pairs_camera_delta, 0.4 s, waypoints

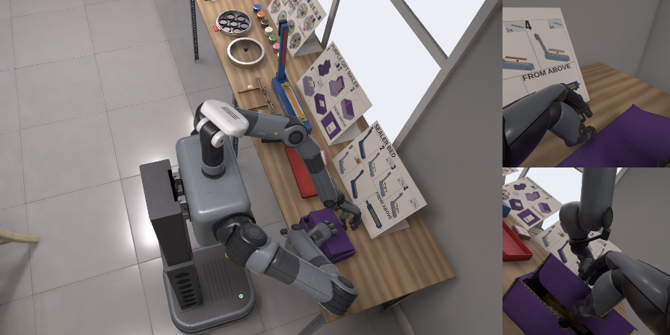R 291 261 1652, 34 21 92, 75 -66 -12, 41, tips 18 17 124, 26 74 125, 6 74 125, -15 75 121. L 416 251 1729, 1 88 47, -99 7 -11, 17, tips 17 -29 124, 25 -63 124, 6 -63 125, -14 -64 121. Base. Camera 2458, 6 -50 -86

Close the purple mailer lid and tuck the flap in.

R: position x=+2 y=+6 z=+12 rotation rx=-2.7 ry=-3.3 rz=+1.8 grip=-14 thumb thumb_x=-1 thumb_y=+5 thumb_z=+0 index index_x=+0 index_y=+0 index_z=+0 middle middle_x=+0 middle_y=+0 middle_z=+0 ring ring_x=+0 ring_y=-1 ring_z=+0 | L: position x=-2 y=+3 z=+1 rotation rx=+0.0 ry=-0.1 rz=+0.0 grip=+3 thumb thumb_x=+1 thumb_y=+3 thumb_z=+0 index index_x=+0 index_y=+0 index_z=+0 ring ring_x=+0 ring_y=+0 ring_z=+0 | base forward=+0 left=+0 turn_left=+0.0
